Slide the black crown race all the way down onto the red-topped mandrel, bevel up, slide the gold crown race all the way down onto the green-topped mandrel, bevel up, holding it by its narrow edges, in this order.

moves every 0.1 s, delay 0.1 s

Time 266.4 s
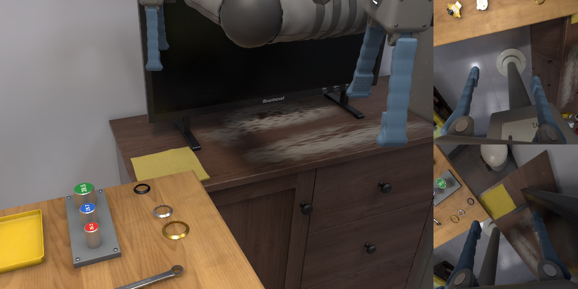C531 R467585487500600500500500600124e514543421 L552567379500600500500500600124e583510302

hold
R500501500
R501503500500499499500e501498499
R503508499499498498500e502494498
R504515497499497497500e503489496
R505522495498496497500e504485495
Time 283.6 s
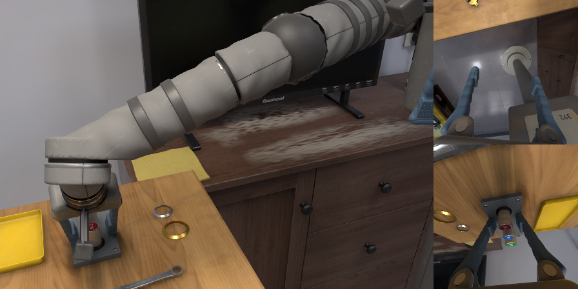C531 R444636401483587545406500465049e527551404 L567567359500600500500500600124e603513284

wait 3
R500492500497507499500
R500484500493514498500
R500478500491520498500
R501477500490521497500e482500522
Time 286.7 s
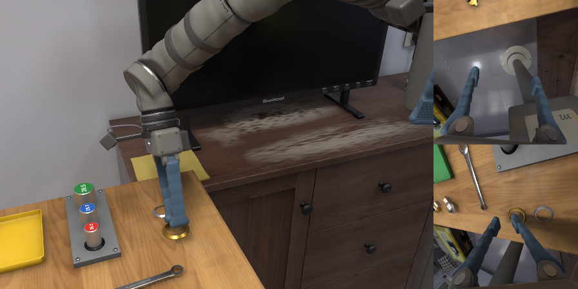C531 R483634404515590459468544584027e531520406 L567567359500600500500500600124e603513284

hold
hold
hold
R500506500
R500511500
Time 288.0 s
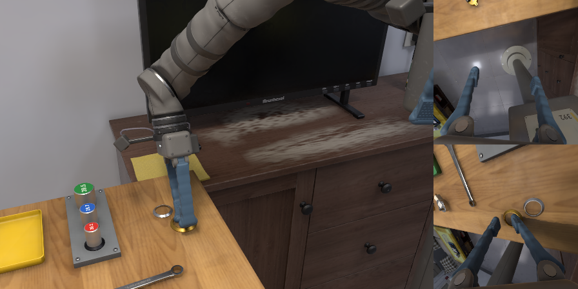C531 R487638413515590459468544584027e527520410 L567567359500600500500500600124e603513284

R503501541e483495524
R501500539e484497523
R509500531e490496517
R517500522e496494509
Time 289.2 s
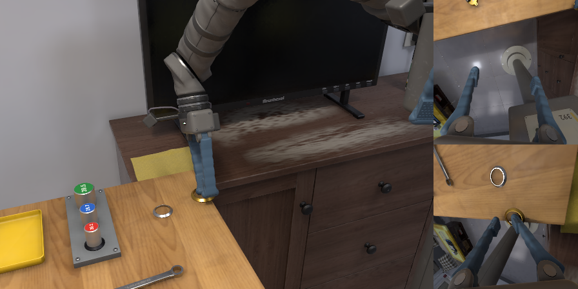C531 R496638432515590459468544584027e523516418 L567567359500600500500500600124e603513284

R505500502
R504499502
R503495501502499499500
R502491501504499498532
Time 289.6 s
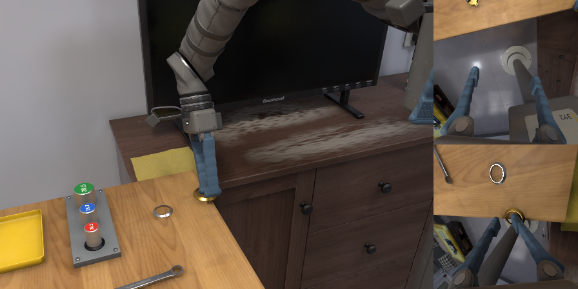C531 R497637433515590459468544584027e523516418 L567567359500600500500500600124e603513284

R501491502509498495500
R502494505514497492500
R502498506517496491500
R503500507519496490500
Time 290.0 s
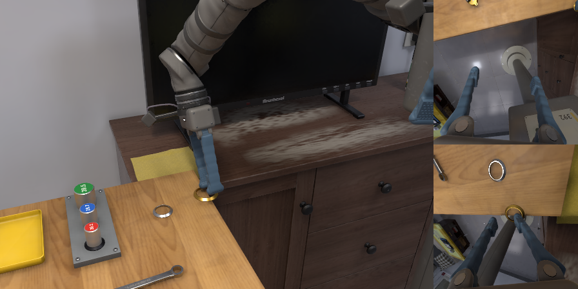C531 R498635434523593473468534589059e528517411 L567567359500600500500500600124e603513284

R503501506519497490500e513517479
R503501507519497490500e509514485
R503502507518496491500e505510491
R503502507518496491500e502510494
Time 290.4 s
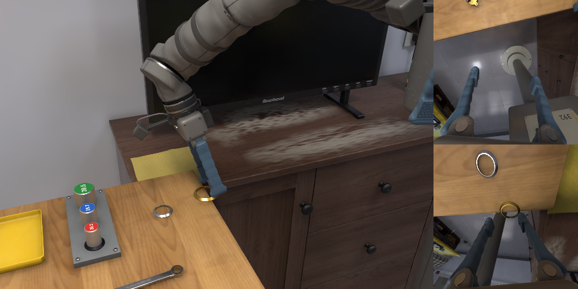C531 R499635436535594495468517593059e531522404 L567567359500600500500500600124e603513284

R503502506518496490500e500513495
R503502506517496490500e499515496
R502502505512497494500e499511497
hold
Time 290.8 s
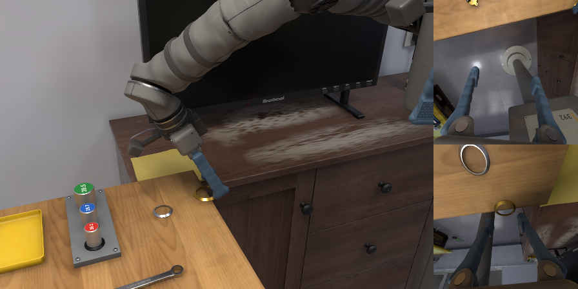C531 R500636439545588516464502593059e531527403 L567567359500600500500500600124e603513284

R501500501502500499500
hold
R500500499
hold
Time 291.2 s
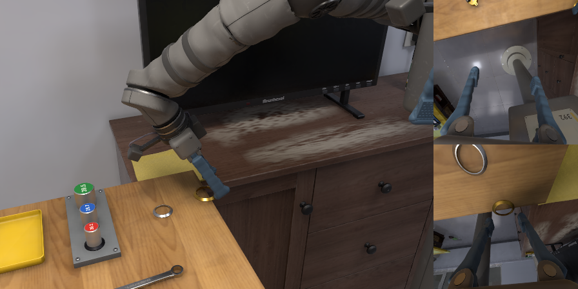C531 R500636439545587517464500593059e531527403 L567567359500600500500500600124e603513284

R500502500
R499508500
R499515500
R499518500
R499516500
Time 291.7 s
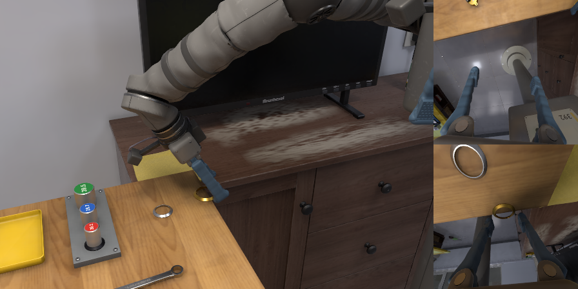C531 R500640439546587517464500593059e530530403 L567567359500600500500500600124e603513284

R499510500
R499506500
hold
R499502500500500501476
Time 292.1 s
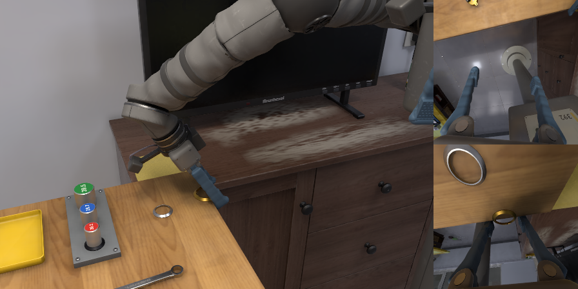C531 R500642439546587517464500593059e529532403 L567567359500600500500500600124e603513284

hold
hold
hold
L500500500
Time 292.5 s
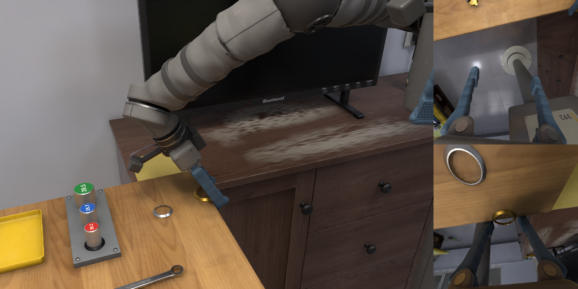C531 R500643439545587517464500593050e530532403 L567567359500600500500500600124e603513284

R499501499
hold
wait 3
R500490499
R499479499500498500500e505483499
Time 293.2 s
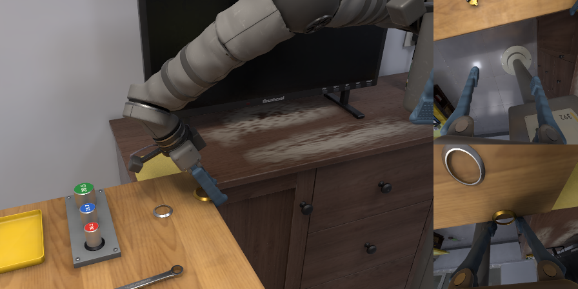C531 R500642439545587517464500593045e530532403 L567567359500600500500500600124e603513284

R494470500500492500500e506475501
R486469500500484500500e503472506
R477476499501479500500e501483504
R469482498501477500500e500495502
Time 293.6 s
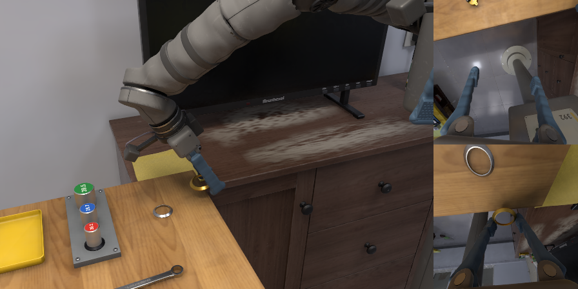C531 R494631438541588525447500585044e531523404 L567567359500600500500500600124e603513284

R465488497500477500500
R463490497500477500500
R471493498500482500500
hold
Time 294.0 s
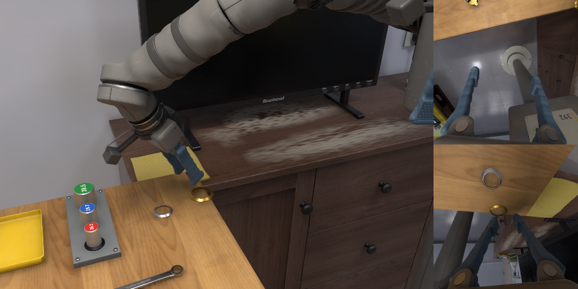C531 R484628438534588534429500570035e530525405 L567567359500600500500500600124e603513284

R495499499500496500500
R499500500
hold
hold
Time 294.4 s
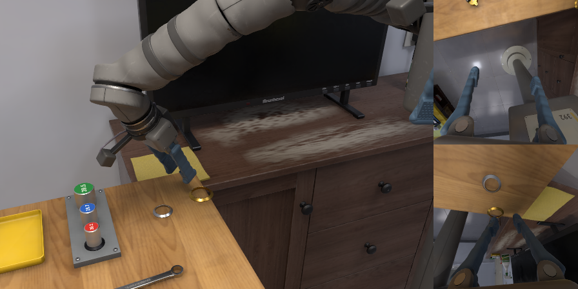C531 R482628437533587536426500568035e530525405 L567567359500600500500500600124e603513284

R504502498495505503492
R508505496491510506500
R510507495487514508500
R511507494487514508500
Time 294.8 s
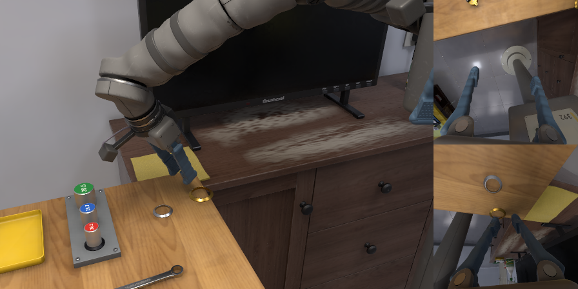C531 R484629436531592525433502574027e531521405 L567567359500600500500500600124e603513284

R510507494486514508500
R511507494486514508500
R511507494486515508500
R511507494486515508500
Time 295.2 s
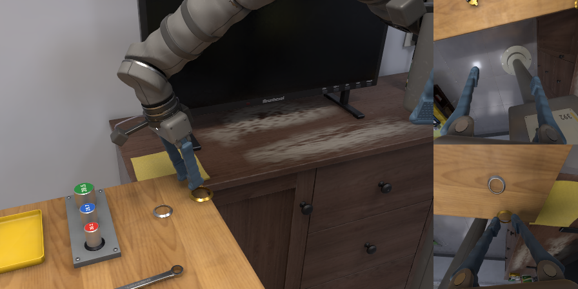C531 R488632434524597504446510584027e531514408 L567567359500600500500500600124e603513284

R511507494486515508500e499483512
R511507494486514508500e499487509
R511507494487513508500e500493504
R511507494489511507500e501497501
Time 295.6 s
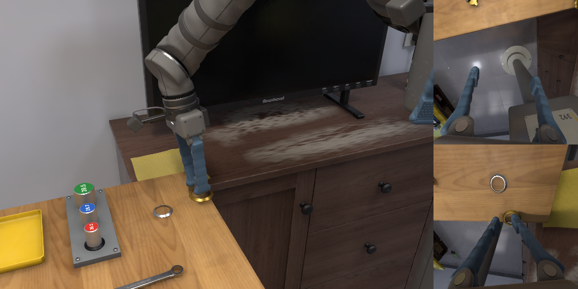C531 R492635432514598484460520589027e531510412 L567567359500600500500500600124e603513284

R507505496493508505500e501499500
R504502498
hold
hold
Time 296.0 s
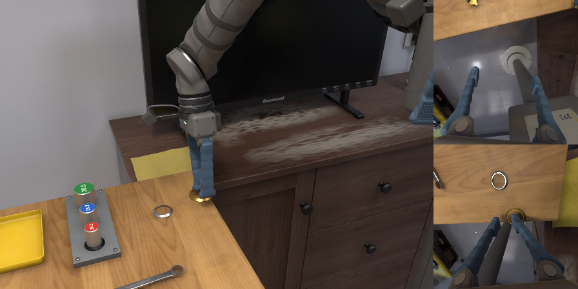C531 R494636431508597477465524591027e531509412 L567567359500600500500500600124e603513284

hold
R499506501
R500510501
R501511501
R502507501
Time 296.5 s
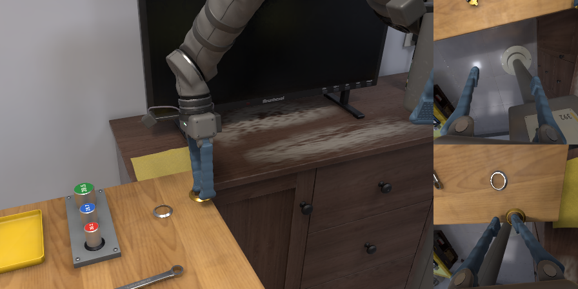C531 R494638431508597477465524591027e530511412 L567567359500600500500500600124e603513284

R504502502
R506500503
R505500502
hold
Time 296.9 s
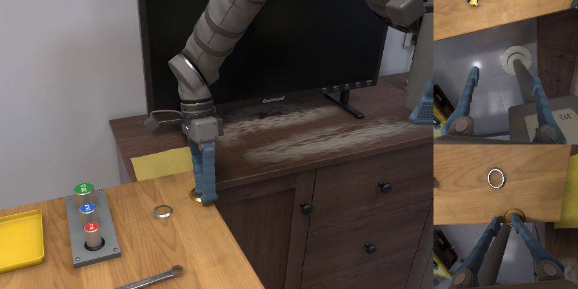C531 R495639432508597477465524591027e530511412 L567567359500600500500500600124e603513284

hold
hold
hold
hold
R502500501
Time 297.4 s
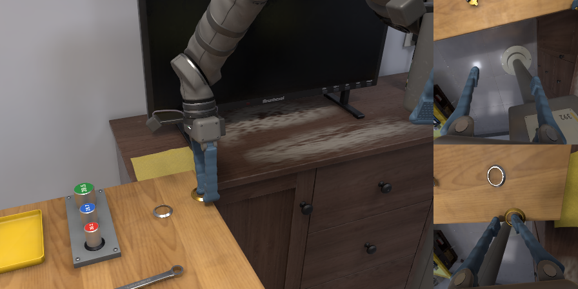C531 R496639432508597477465524591027e530511412 L567567359500600500500500600124e603513284

R504500501e502502497
R505500502
R504499501
R502495501501500498500
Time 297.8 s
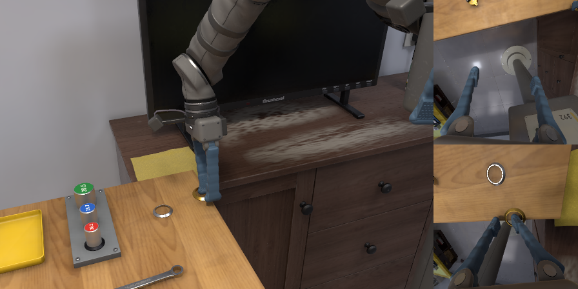C531 R497639433508597477465524591027e531511411 L567567359500600500500500600124e603513284

R501490501503499496532
R501490503507499492500
R503493506512498489500e505507490
R504497508515498486500e501511493
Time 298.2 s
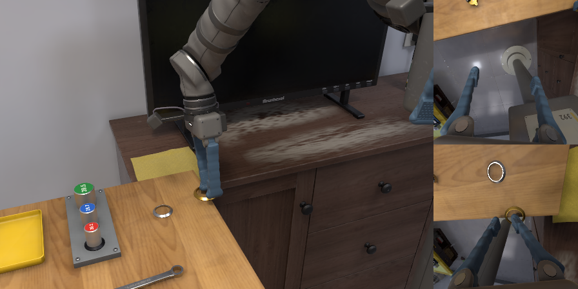C531 R498636433514597482466522591027e533512408 L567567359500600500500500600124e603513284

R503499509516497485500e498515493
R503500510516498485500
R503501510515498485500
R503501510515498485500
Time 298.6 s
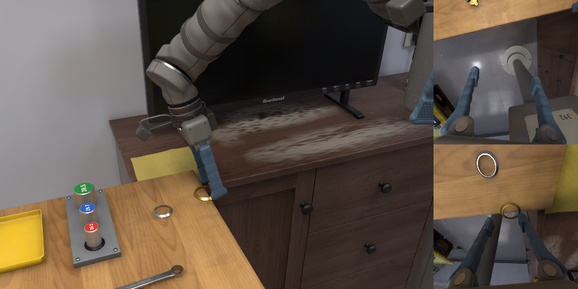C531 R499636436531595501466510594059e532518406 L567567359500600500500500600124e603513284

R503501509515497486500
R502501507511498490500
R501500503
hold
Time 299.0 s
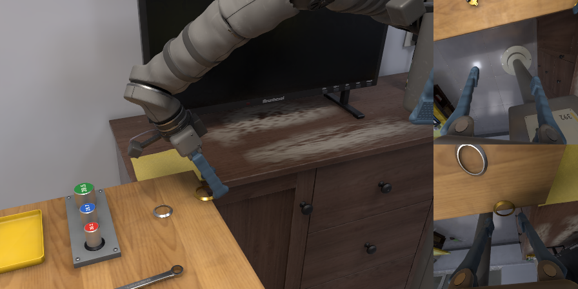C531 R500636439545588517464500593059e530526404 L567567359500600500500500600124e603513284

hold
hold
R500509499
R500517499
R500520500
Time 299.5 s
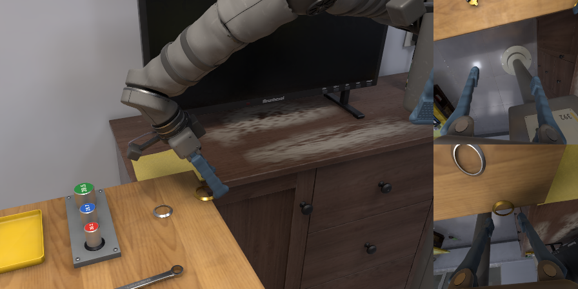C531 R500637439545587517464500593059e530528404 L567567359500600500500500600124e603513284

R499516500e495509503
R500510500
hold
hold
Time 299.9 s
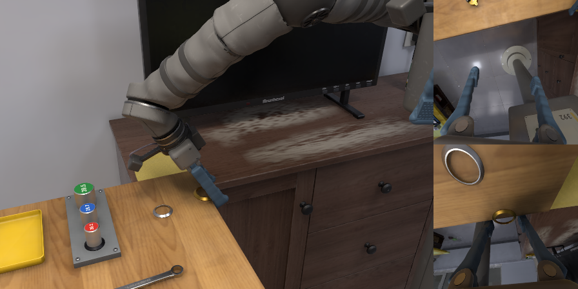C531 R500642439546587517464500593059e528531405 L567567359500600500500500600124e603513284

hold
hold
R499501500500500500476
hold
hold
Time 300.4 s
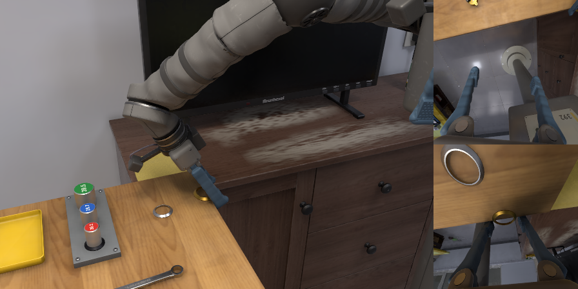C531 R500643439545587517464500593059e528531405 L567567359500600500500500600124e603513284

hold
hold
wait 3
R500490499
R499479500500498500500
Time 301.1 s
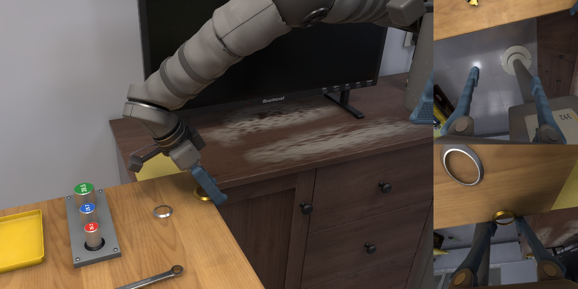C531 R500643439545587517464500593045e529530405 L567567359500600500500500600124e603513284

R494470500500491500500
R486469500500484500500
R477475499500479500500e505488499
R470482498501477500500e500495502
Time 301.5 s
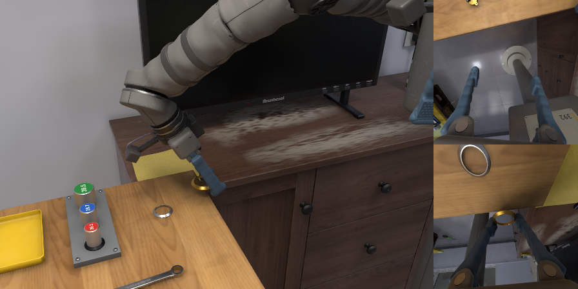C531 R497633439543588522453500588045e532525403 L567567359500600500500500600124e603513284

R465488497500477500500
R463491496500477500500
R462491496500477500500
R462491495500477501500
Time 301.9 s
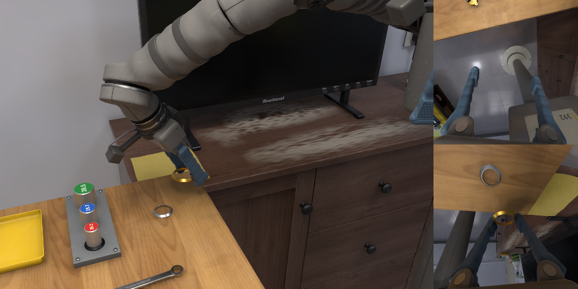C531 R483628438534587535428501569045e530525405 L567567359500600500500500600124e603513284

R462491495500477501500e494504504
R462492495500477501500e494503505
R462492495500476500500e493504506
R461492495500476500500e493505506
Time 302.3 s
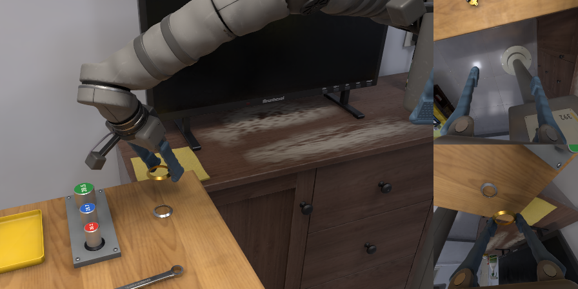C531 R471625436524587542413500550045e528527407 L567567359500600500500500600124e603513284

R461493494500476500500e493506506
R460494493500477501500e494510504
R461496493500477501500e495513502
R460496493500477501500e495514503
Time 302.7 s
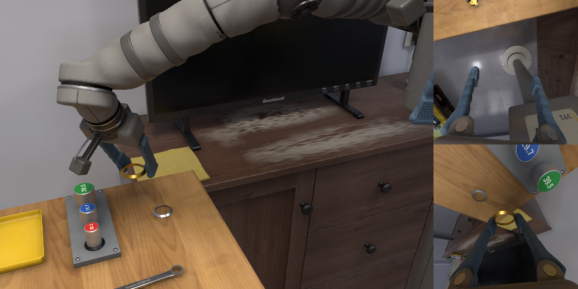C531 R458623434512587547403501523045e525531409 L567567359500600500500500600124e603513284

R460498493500477501500e494516503
R459499493500477501500e493516505
R460502492500478501500e490519508
R462504492499481501500e489523511
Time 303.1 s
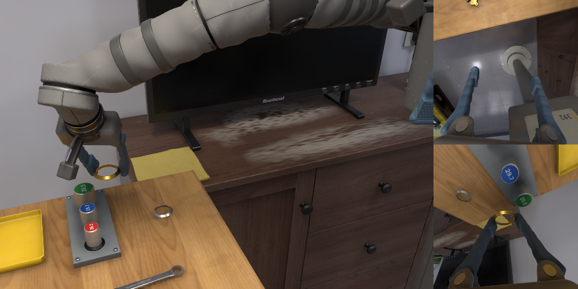C531 R443622431498587549400500495045e522537411 L567567359500600500500500600124e603513284

R473511494499487500500
R484517496
R493514499
hold
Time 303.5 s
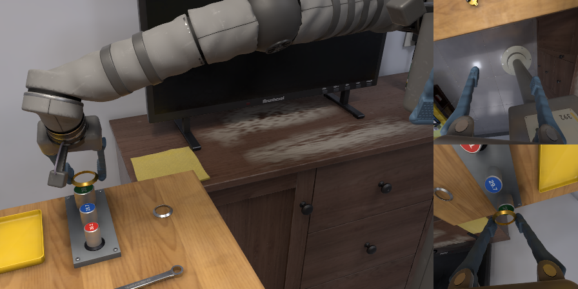C531 R435626429491588548402501481045e518545414 L567567359500600500500500600124e603513284

R499502500
hold
hold
R500502500
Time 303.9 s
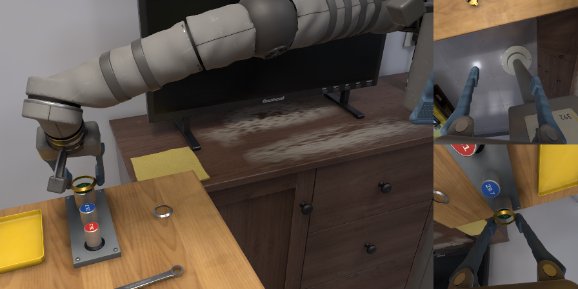C531 R434627429491588547402500481045e518545415 L567567359500600500500500600124e603513284

R500503499
R500505499
R500505500
R500504500
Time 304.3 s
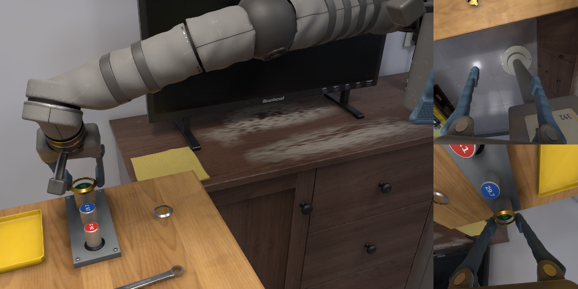C531 R434628429491588547402500481045e518546415 L567567359500600500500500600124e603513284

hold
hold
R500500500
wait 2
R500501500
R500502500
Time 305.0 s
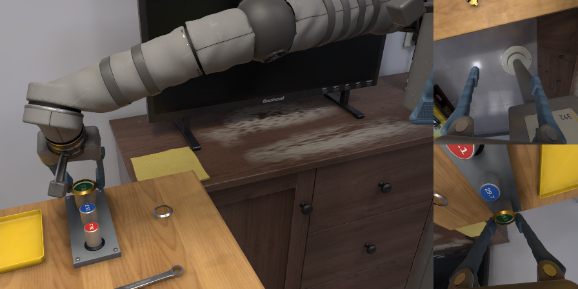C531 R434629429491588547402500481045e518547415 L567567359500600500500500600124e603513284

R500504500
R500505500
R500508500
R500511500
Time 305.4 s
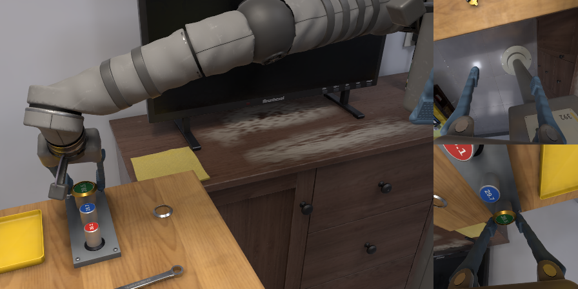C531 R434631429491588547402500481045e518548415 L567567359500600500500500600124e603513284

R500514500
R500514500
hold
R500504500
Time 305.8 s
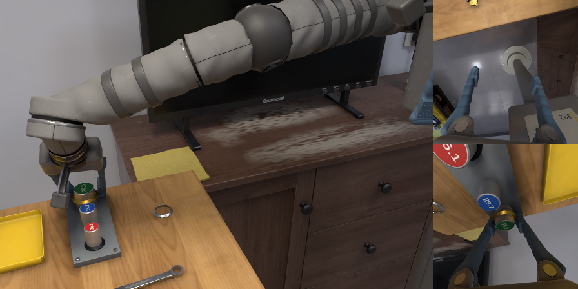C531 R434635429491588547402500481045e517552416 L567567359500600500500500600124e603513284

hold
hold
R500500500500500500521
hold
R500500500
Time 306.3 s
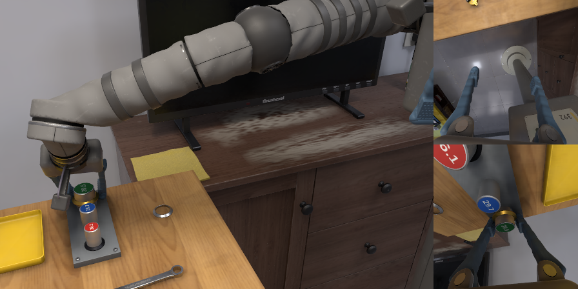C531 R434636429491588547402500481045e517552416 L567567359500600500500500600124e603513284

hold
hold
hold
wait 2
R500489500
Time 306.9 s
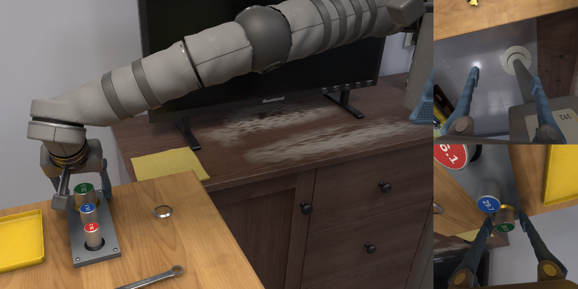C531 R434636429491588547402500481066e517552416 L567567359500600500500500600124e603513284

R500476500500500500524
R500460500
R501451502
R505448511
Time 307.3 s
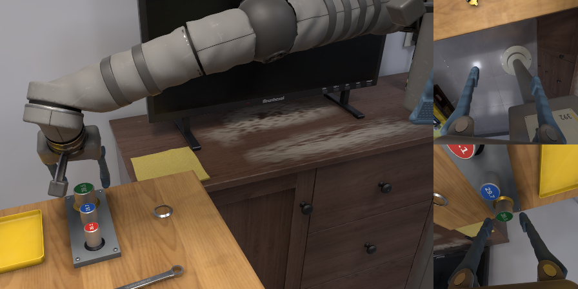C531 R434624429491588547402500481066e519544414 L567567359500600500500500600124e603513284

R510450521
R515458532
R518467538
R517477537e513466496
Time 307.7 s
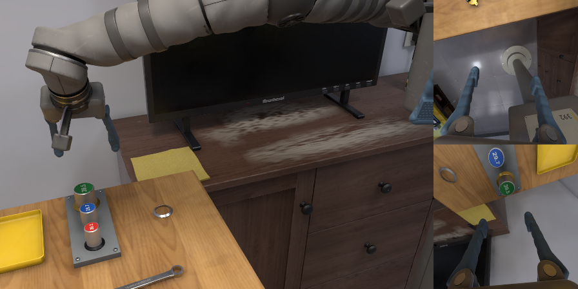C531 R438609439490588547402500481090e525528409 L567567359500600500500500600124e603513284

R514483530e509474499
R509490519
hold
hold
